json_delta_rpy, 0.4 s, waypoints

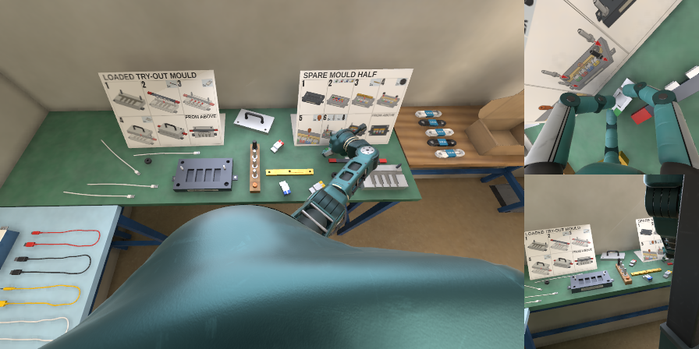R 514 -421 34, 47 -2 -88, -88 3 -47, 24, tips 0 -2 141, 24 14 151, -26 15 152. Base. Camera 91 -15 746, 45 -11 -89, -24 -97 0

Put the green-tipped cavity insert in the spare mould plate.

{"arm": {"position": {"x": 0.1, "y": 1.1, "z": 11.2}, "rotation": {"roll": 0.2, "pitch": 0.1, "yaw": 0.1}, "grip": 0.07, "thumb": {"thumb_x": 0.0, "thumb_y": -4.2, "thumb_z": 2.9}, "index": {"index_x": -27.5, "index_y": -16.0, "index_z": -15.5}, "middle": {"middle_x": 30.0, "middle_y": -17.5, "middle_z": -16.5}}}
